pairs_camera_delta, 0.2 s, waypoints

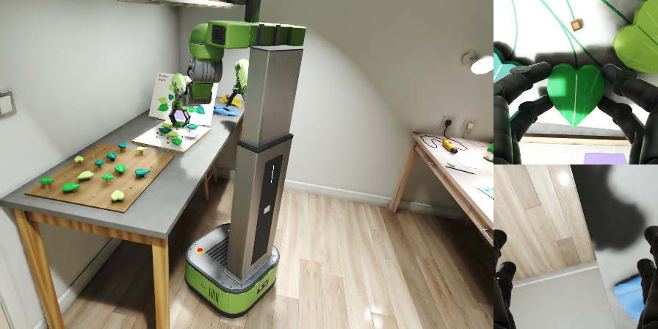R -52 -372 1988, -10 89 45, -90 -28 34, 126, tips 18 -74 147, 18 74 147, -18 74 147, -18 -74 147. L -407 -250 1879, -10 89 45, -98 -16 9, 46, tips 18 31 146, 18 -31 147, -18 -30 146, -18 31 146. Base. Camera 714, 10 -89 -45

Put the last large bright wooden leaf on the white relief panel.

R: position x=+0 y=+0 z=+1 rotation rx=+0.0 ry=-0.1 rz=-0.4 | L: position x=-1 y=-1 z=-1 grip=+5 thumb thumb_x=+0 thumb_y=+3 thumb_z=+0 index index_x=+0 index_y=-3 index_z=+0 middle middle_x=+0 middle_y=-3 middle_z=+0 ring ring_x=+0 ring_y=+3 ring_z=+0 | base forward=+0 left=+0 turn_left=+0.0
